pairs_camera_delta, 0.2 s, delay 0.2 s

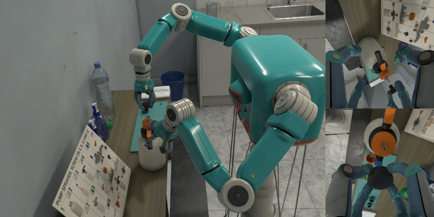R -71 -17 1338, 7 85 52, -87 -20 45, 36, tips 0 -23 123, 25 0 123, 0 26 123, -25 0 122. L -17 113 1125, -33 49 81, -80 31 -52, 80, tips 0 47 123, 46 0 123, 0 -46 123, -47 0 123. Base. Camera 981, -8 -84 -53

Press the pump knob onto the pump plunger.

R: position x=-3 y=+2 z=-29 rotation rx=-0.1 ry=-1.1 rz=-0.1 grip=-14 thumb thumb_x=+0 thumb_y=+14 thumb_z=-7 index index_x=-19 index_y=+2 index_z=-9 middle middle_x=+0 middle_y=-22 middle_z=-10 ring ring_x=+18 ring_y=+2 ring_z=-8 | L: position x=+0 y=+0 z=+0 grip=+1 thumb thumb_x=+0 thumb_y=+0 thumb_z=+0 index index_x=+0 index_y=+0 index_z=+0 middle middle_x=+0 middle_y=+0 middle_z=+0 ring ring_x=+0 ring_y=+0 ring_z=+0 | base forward=+0 left=+0 turn_left=+0.0
